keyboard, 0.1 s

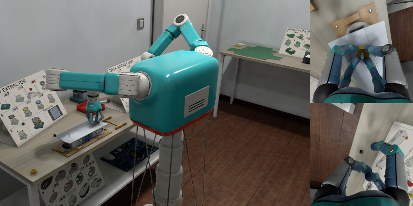R -13 766 1842, 0 100 0, -48 0 88, 0, tips 0 18 98, 33 0 123, 0 19 87, -33 0 123. L -291 834 1557, 2 100 0, 98 -2 -22, 18, tips 0 20 122, 17 0 121, 0 -12 120, -14 0 121. Base. Camera 912, 2 41 91, 100 -4 0

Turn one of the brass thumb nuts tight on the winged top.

L> x13 thumb 0 13 7 index 16 0 11 middle 0 -14 10 ring -16 0 11
